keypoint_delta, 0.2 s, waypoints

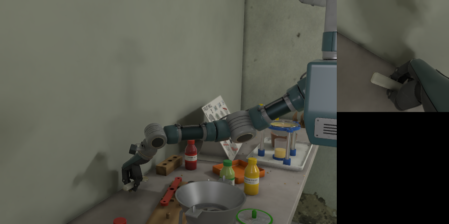R -130 514 1130, 6 99 -10, -83 11 54, 0, tips 15 41 121, 23 55 124, 4 55 123, -11 31 87, -21 40 96. Base. Camera 540, 0 20 98, 100 1 0

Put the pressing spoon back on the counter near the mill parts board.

R500515500500499501500499501t503520490i498488495m501493497r500502503l501500499 B500500500
